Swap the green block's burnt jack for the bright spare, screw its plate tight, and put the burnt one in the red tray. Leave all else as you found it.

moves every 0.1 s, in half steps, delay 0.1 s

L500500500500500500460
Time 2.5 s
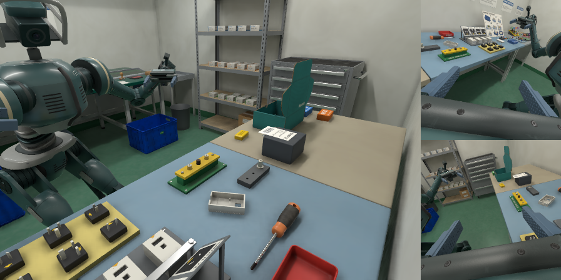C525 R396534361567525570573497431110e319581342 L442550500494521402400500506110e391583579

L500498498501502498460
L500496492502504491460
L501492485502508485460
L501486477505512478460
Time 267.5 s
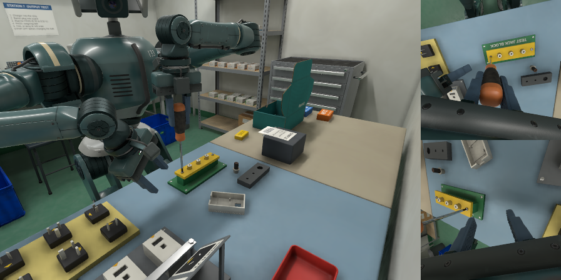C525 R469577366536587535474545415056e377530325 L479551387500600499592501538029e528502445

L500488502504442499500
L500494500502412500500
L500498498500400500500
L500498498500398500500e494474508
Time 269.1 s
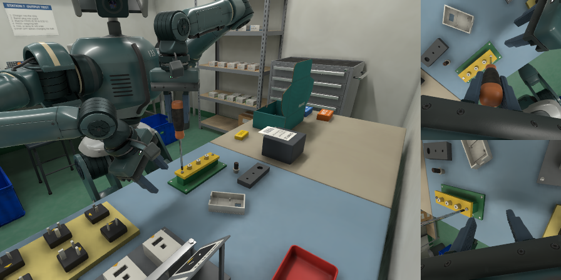C525 R469577366536587535474545415056e377530325 L479549387500600500400500496029e520482449

L500500500500398502500
L500500500500396502500e473466507
L502500500502396500500
L500498500502398500500
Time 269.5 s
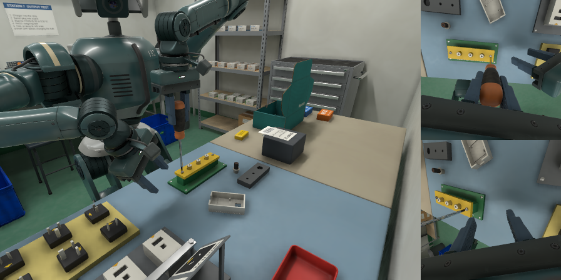C525 R469577366536587535474545415056e377530325 L480550387500600500431500427029e516476451

L500498500500398500500
L500500500500398500500
L500500500500396502500
L500500500500402502500
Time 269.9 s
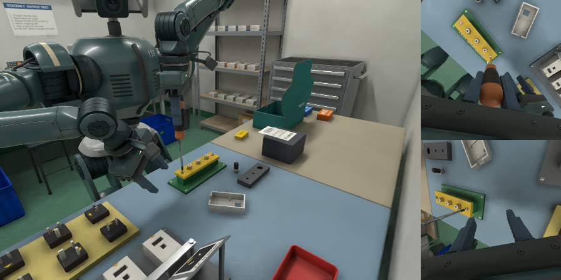C525 R469577366536587535474545415056e377530325 L480550387500600500501500400029e509469452

L500502500502428500500
L500504500502456500500
L500510500500480500500
L500512502
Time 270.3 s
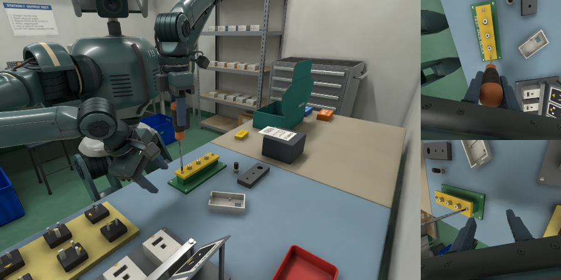C525 R469577366536587535474545415056e377530325 L480550387500600500547500412029e503465452

L500508502500498500500
L500506500
hold
L500506500500502500500
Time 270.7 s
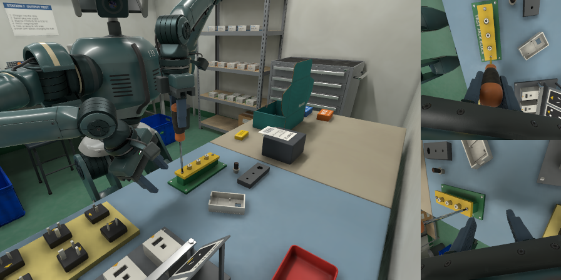C525 R469577366536587535474545415056e377530325 L480551387500600500549500413029e503465452

L500506500500510500500
L500506500500546500500
L500506500500586500500
L502506500500606500500
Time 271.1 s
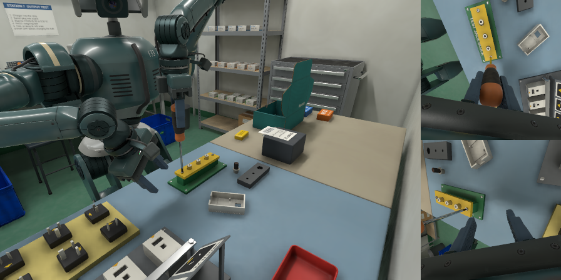C525 R469577366536587535474545415056e377530325 L480551387500600500527500404029e504466451

L502506500500610500500e538532495
L500506500500612500500
L500506500500612500500
L500506502498612500500
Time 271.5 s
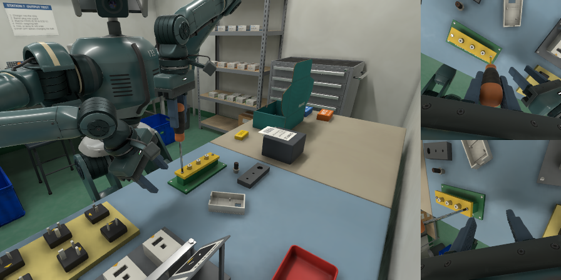C525 R469577366536587535474545415056e377530325 L479551387501600500449501414029e512472450

L502506501498610500500
L500506500500610500500e525534494
L500506500500610500500
L500506502500612500500
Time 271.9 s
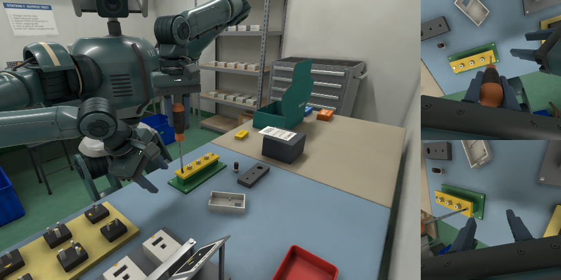C525 R469577366536587535474545415056e377530325 L479551387500600500403501477029e518480449

L500506502500612500500e521534495
L500506502500612500500
L500506502500610500500
L502506501500610502500e516530496
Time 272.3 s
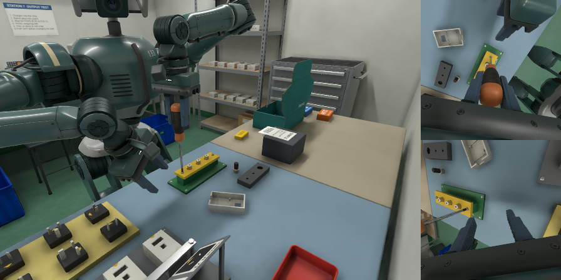C525 R469577366536587535474545415056e377530325 L479551387501600500417501555029e522486448

L502506501500612502500
L500506502500612500500
L500506502500612500500
L500506502500612500500
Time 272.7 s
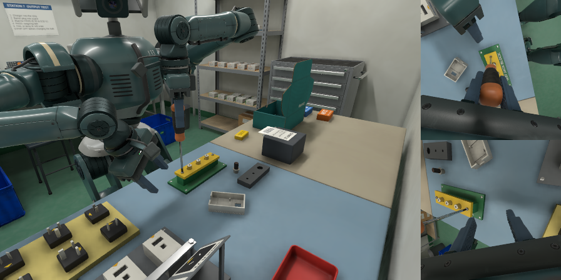C525 R469577366536587535474545415056e377530325 L479551387501600499483501598029e525492447

L501506504502612500500e509526496
L502506501502612500500
L502506501502612501500
L503506503502612500500e504524493
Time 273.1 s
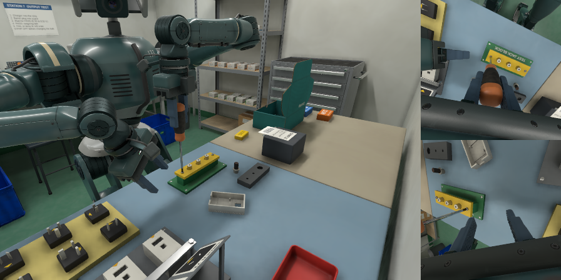C525 R469577366536587535474545415056e377530325 L479551387500600499560501580029e527498446

L503504503502600500500
L501496504502550500500
L501488504504492499500
L501486504504444499500
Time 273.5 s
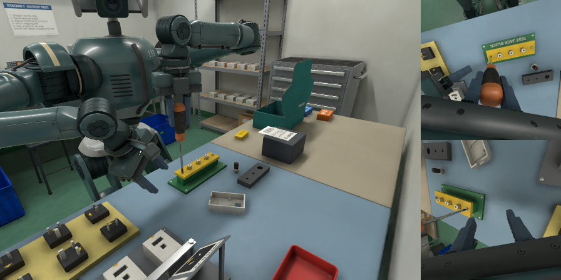C525 R469577366536587535474545415056e377530325 L479551387500600499592501539029e528502445

L500494500502412500500
L500498498500400500500e494474508
L498500499500398500500
L498498500500398500500
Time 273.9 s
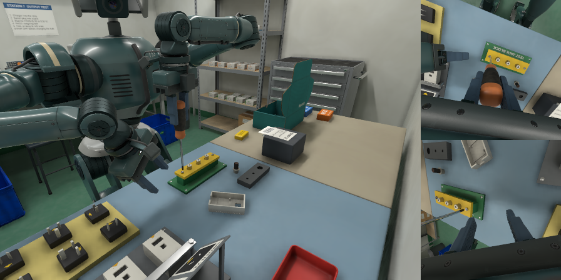C525 R469577366536587535474545415056e377530325 L480550388500600500549500587029e527497446

L500498498500398500500
L500500498500396500500
L500500498500396500500e489470507
L500500500500398500500
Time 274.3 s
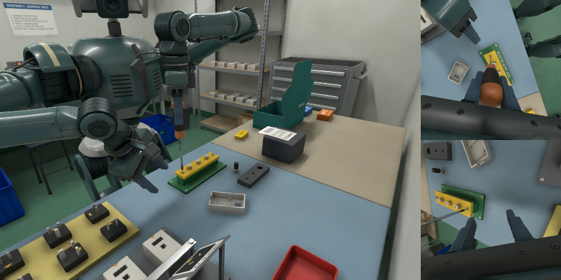C525 R469577366536587535474545415056e377530325 L479550387500600500474500597029e525493447

L500498500500398500500
L500500500500398500500
L500500498500396500500
L500500498500396500500e481468507
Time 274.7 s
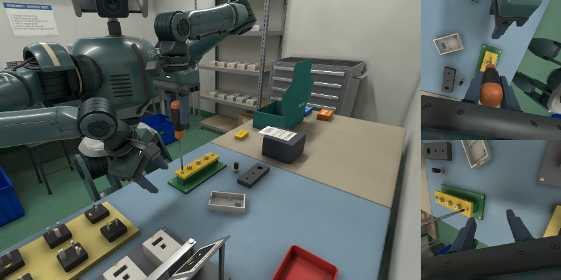C525 R469577366536587535474545415056e377530325 L479550387500600500420500560029e523486448

L500498498500396500500
L500498500500398500500
L500498500500398502500
L500500500500398502500
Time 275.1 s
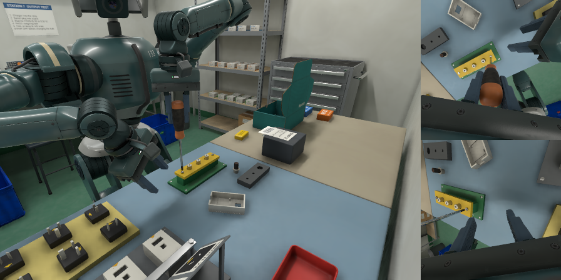C525 R469577366536587535474545415056e377530325 L479550387500600500403500477029e519480450

L500500500502398500500e472466505
L500500500502398500500
L501500498500398500500
L502500500500398500500
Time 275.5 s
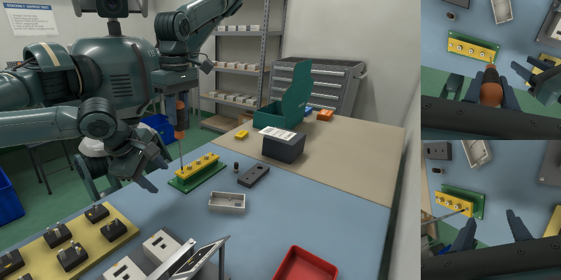C525 R469577366536587535474545415056e377530325 L480550387500600500446500416029e513473451

L500500502500398500500
L500500500500398500500
L500500500502402501500e457468502
L500502500500426502500
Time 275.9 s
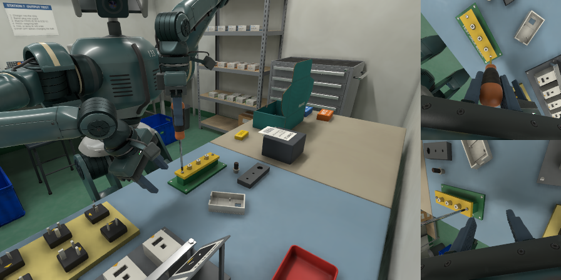C525 R469577366536587535474545415056e377530325 L480550387500600500519500402029e506467452

L500504500500454500500
L500510500500478500500
L500512500
hold
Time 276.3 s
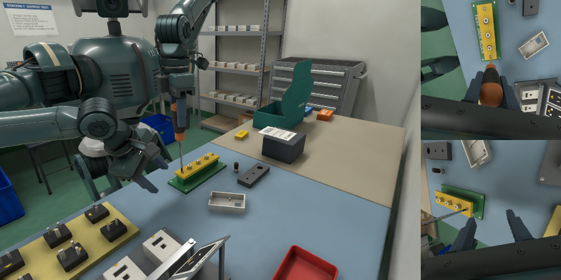C525 R469577366536587535474545415056e377530325 L480551387500600500548500412029e501463452

L500506500
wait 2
L500506500500546500500
L500506500500592500500
L500506500500610500500
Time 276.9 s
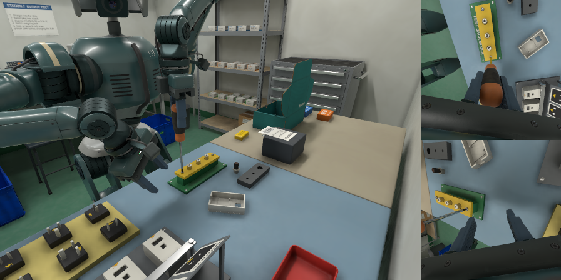C525 R469577366536587535474545415056e377530325 L480551387500600500537500407029e502464452

L500506500500610500500
L500506500500612500500
L502506500500612500500
L502506501498610500500
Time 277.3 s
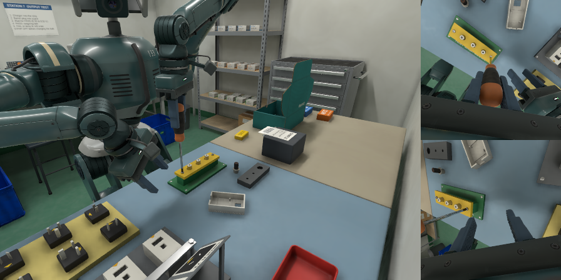C525 R469577366536587535474545415056e377530325 L479551387501600500458501409029e511472450

L502506501498610500500
L500506500500612500500e525534494
L500506500500612500500
L500506502500612500500
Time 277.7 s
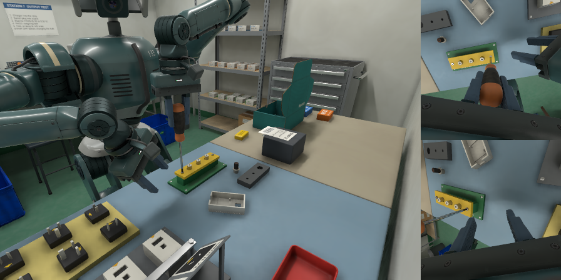C525 R469577366536587535474545415056e377530325 L479551387500600500406500467029e518479449

L502506501498612500500
L502506501500612500500e519532495
L500506502500612500500
L500506502500612500500
